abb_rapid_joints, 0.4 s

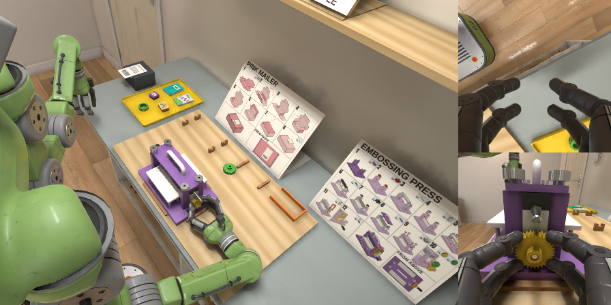R joints 14 -24 55 50 131 -128 32, 418 -27 60, 1 100 -5, 100 -1 6, 25, tips 19 -20 145, 18 21 145, -18 21 145, -18 -22 145. L joints 58 -15 92 38 65 -154 -113, 300 555 114, 0 -1 -100, 50 87 -1, 34, tips 19 25 147, 18 -25 147, -18 -25 147, -18 25 146. Torso joints 650. Base. Camera 119 -442 895, 47 48 -74, 78 -62 9
T_ROB_R: MoveAbsJ [13.7,-24.2,55.1,50.0,130.9,-128.3,32.4], vmax, fine, tool0;
T_ROB_R: g_MoveTo 24.8;
T_ROB_R: Set_thumb [19.0,-20.2,145.1];
T_ROB_R: Set_index [18.4,20.6,144.9];
T_ROB_R: Set_middle [-18.4,21.4,145.4];
T_ROB_R: Set_ring [-18.4,-22.3,145.5];
T_ROB_L: MoveAbsJ [58.4,-15.4,92.3,38.0,65.5,-154.2,-112.9], vmax, fine, tool0;
T_ROB_L: g_MoveTo 33.9;
T_ROB_L: Set_thumb [18.8,24.6,146.7];
T_ROB_L: Set_index [18.4,-25.3,146.6];
T_ROB_L: Set_middle [-18.4,-24.9,146.6];
T_ROB_L: Set_ring [-18.4,24.7,146.4];
Set_torso [650.2];
Set_base [0.0,0.0,0.0];

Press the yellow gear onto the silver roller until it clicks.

T_ROB_R: MoveAbsJ [13.2,-24.5,55.1,50.5,130.3,-127.4,31.8], vmax, fine, tool0;
T_ROB_R: g_MoveTo 21.1;
T_ROB_R: Set_thumb [19.2,-21.2,145.1];
T_ROB_R: Set_index [18.4,21.7,145.0];
T_ROB_R: Set_middle [-18.4,22.5,145.4];
T_ROB_R: Set_ring [-18.4,-23.3,145.5];
T_ROB_L: MoveAbsJ [58.4,-15.3,92.2,38.0,65.5,-154.2,-113.0], vmax, fine, tool0;
T_ROB_L: Set_index [18.4,-25.2,146.7];
T_ROB_L: Set_middle [-18.4,-25.0,146.6];
T_ROB_L: Set_ring [-18.4,24.8,146.4];
Set_base [0.0,-0.7,-0.1];
